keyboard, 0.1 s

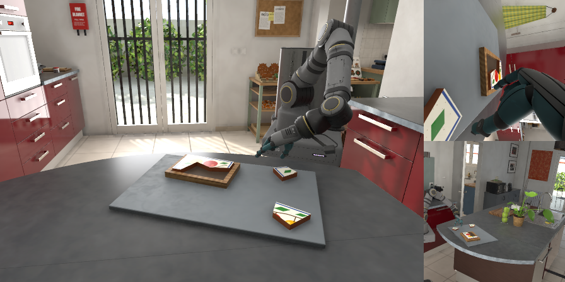R 174 326 762, -23 83 50, -97 -14 -22, 46, tips 12 -1 105, 13 80 106, 5 36 62. Base. Camera 401, 0 35 94, 100 -1 0

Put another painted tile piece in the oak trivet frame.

> d11 f7 s2 i3 q2
